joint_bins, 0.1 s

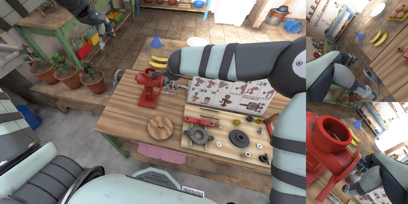R joints 133 -5 50 91 45 -5 8, 550 41 175, 0 7 -100, 100 2 0, 54, tips 13 6 104, 17 73 106, 3 73 106, -11 73 102. L joints 149 42 51 84 68 -19 -50, 556 307 345, 0 0 -100, -100 0 0, 81, tips 13 10 103, 18 -89 104, 3 -89 105, -11 -90 102. Torso joints 684. Base. Camera 125 18 607, 56 13 -82, 23 -97 0

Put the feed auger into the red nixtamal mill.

129 133 125 134 128 131 128 167 128 128 128 128 128 128 128 128 128 128 128 128 128 128 128 128 128 128 128 255 128 128 128 128 128 128 128 128 128 128 128 128 128 128 128 128
